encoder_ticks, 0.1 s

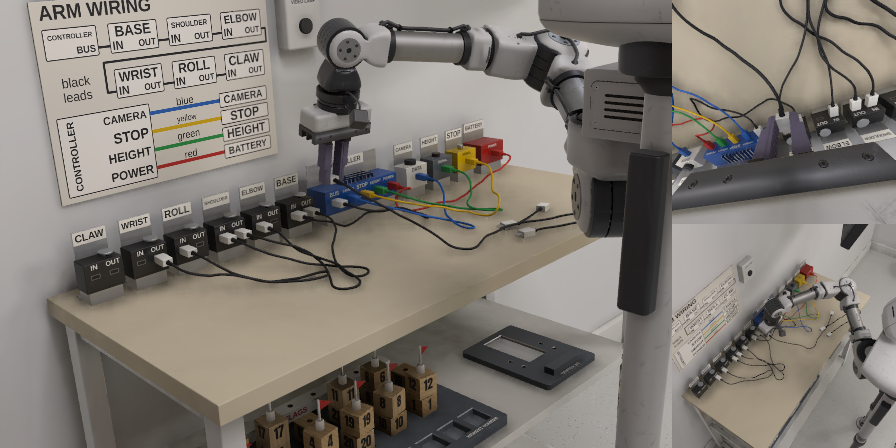R joints 48 110 -74 110 101 -93 71, 713 79 129, 23 -3 -97, 11 99 -1, 17. Torso joints 436. Base. Camera -255 920 460, 72 -63 -31, -67 -74 -6
2595,3298,1202,3302,3200,988,2861,17,436,0,0,2048

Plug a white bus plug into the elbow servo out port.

2522,3282,1149,3268,3161,1026,2840,0,437,0,0,2048
